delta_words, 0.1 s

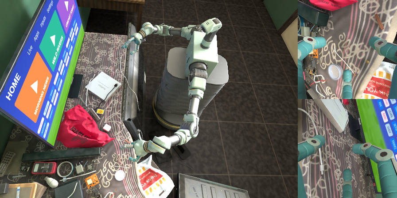R -59 1047 1029, -65 26 -71, -73 -49 48, 64, tips 0 -51 147, 16 10 147, -44 25 147. L -3 1085 257, -64 77 6, 46 32 83, 83, tips 0 49 146, 42 -25 146, -43 -25 147. Camera 1180, 9 87 49, 99 -11 0

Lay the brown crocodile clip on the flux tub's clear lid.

R right 0 close 1t500500500i500499500m500500500 L right 3 up 2 away 9 cw 4 close 1t500500500i500500500m500500500
